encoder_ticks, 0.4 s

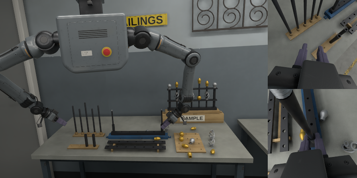R joints 23 69 -97 75 0 38 23, 232 -405 848, 17 69 -70, 97 -24 0, 17. L joints -17 73 -42 107 -12 10 28, 276 288 937, 32 -64 -70, -89 -45 0, 29. Torso joints 638. Base. Camera -1088 -66 1468, 97 -11 -24, -12 -99 -6
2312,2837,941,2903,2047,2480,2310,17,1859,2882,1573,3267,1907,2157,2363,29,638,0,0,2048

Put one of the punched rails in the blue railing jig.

2311,2838,941,2903,2047,2480,2310,56,1859,2883,1573,3268,1907,2157,2363,29,638,0,0,2048
